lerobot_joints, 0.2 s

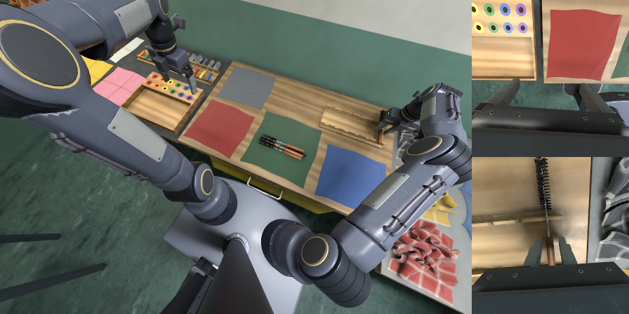R joints 9 67 -6 30 -13 74 -14, 694 -340 852, 10 1 -99, 8 -100 0, 30. L joints 24 -3 -2 97 -19 78 -23, 326 427 1054, 0 0 -100, 0 -100 0, 110. Torso joints 474. Base. Head 30 66. Camera 25 30 1464, 35 20 -92, 50 -87 0
{"right_j1.pos": 9.2, "right_j2.pos": 66.7, "right_j3.pos": -5.7, "right_j4.pos": 30.4, "right_j5.pos": -13.3, "right_j6.pos": 73.5, "right_j7.pos": -14.1, "right_grip.pos": 27, "left_j1.pos": 23.5, "left_j2.pos": -3.3, "left_j3.pos": -1.8, "left_j4.pos": 97.3, "left_j5.pos": -18.5, "left_j6.pos": 77.8, "left_j7.pos": -22.7, "left_grip.pos": 100, "t1.pos": 473.6, "forward.pos": 0.0, "left.pos": 0.0, "turn_left.pos": 0.0, "pan.pos": 29.7, "tilt.pos": 66.1}

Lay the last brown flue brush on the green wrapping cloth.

{"right_j1.pos": 9.2, "right_j2.pos": 66.9, "right_j3.pos": -5.7, "right_j4.pos": 30.0, "right_j5.pos": -13.3, "right_j6.pos": 73.8, "right_j7.pos": -14.1, "right_grip.pos": 24, "left_j1.pos": 23.5, "left_j2.pos": -3.3, "left_j3.pos": -1.8, "left_j4.pos": 97.3, "left_j5.pos": -18.5, "left_j6.pos": 77.8, "left_j7.pos": -22.7, "left_grip.pos": 100, "t1.pos": 473.6, "forward.pos": 0.0, "left.pos": 0.0, "turn_left.pos": 0.0, "pan.pos": 29.7, "tilt.pos": 66.1}
